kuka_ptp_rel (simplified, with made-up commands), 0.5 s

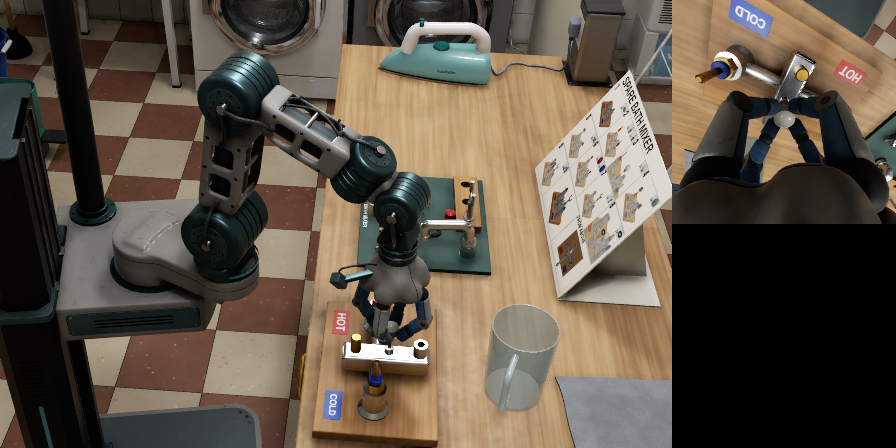R joints 37 -7 0 121 0 59 -89, 451 -252 114, 0 0 -100, 52 85 0, 22, tips 0 -20 157, 21 0 157, 0 21 157, -20 0 157. Torso joints 579. Base. Camera 187 -1316 1221, 12 77 -63, 99 -13 3

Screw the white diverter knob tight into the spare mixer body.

PTP_REL {A1 -0.07, A2 -0.04, A3 1.34, A4 1.12, A5 0.01, A6 -2.46, A7 0.10}
GRIP(7.3)
